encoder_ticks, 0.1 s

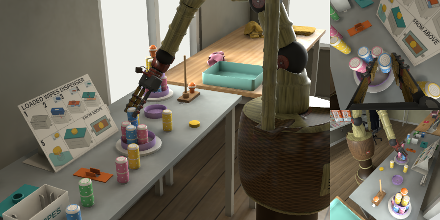R joints -10 26 38 85 71 40 48, 618 278 145, 10 64 -77, 99 -15 0, 38. Torso joints 281. Camera -829 1301 901, 71 -59 -39, -65 -75 -5
1932,2342,2483,3015,2855,2505,2599,38,281

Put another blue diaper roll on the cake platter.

1925,2356,2496,3004,2877,2497,2579,35,281
